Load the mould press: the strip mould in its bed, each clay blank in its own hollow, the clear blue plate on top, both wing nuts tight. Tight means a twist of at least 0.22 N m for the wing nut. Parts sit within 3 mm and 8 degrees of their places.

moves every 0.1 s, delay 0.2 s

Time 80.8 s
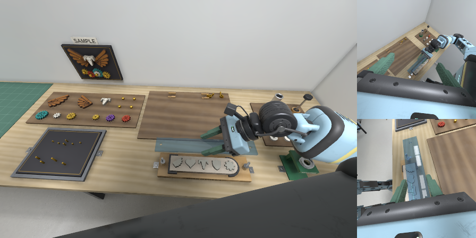C551 R518607297426568503505500600049e630576263 L472503298566563540552500415110e385527266 E489551

hold
hold
hold
R502504500
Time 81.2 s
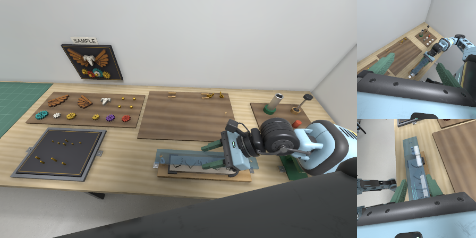C551 R518611293427568504506501600049e630576262 L472503298566563540552500415110e385527266 E489551

R502508501501500499500
R501507501
R500504500
R500504499
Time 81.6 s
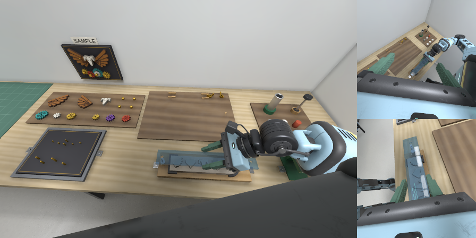C551 R519614294427568504506500600049e630577261 L472503298566563540552500415110e385527266 E489551

R500506499
R500504500
hold
hold
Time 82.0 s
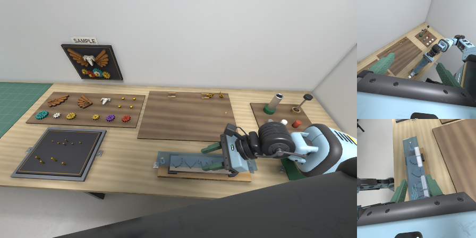C551 R519616293427568504506500600049e630578261 L472503298566563540552500415110e385527266 E489551

hold
R501503500
R501507500
R500510500
R500511500
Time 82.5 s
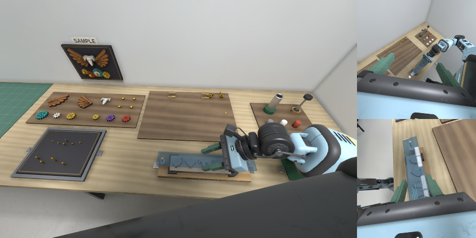C551 R519617293427568504506500600049e630578260 L472503298566563540552500415110e385527266 E489551

R500509499
R500506500
hold
hold
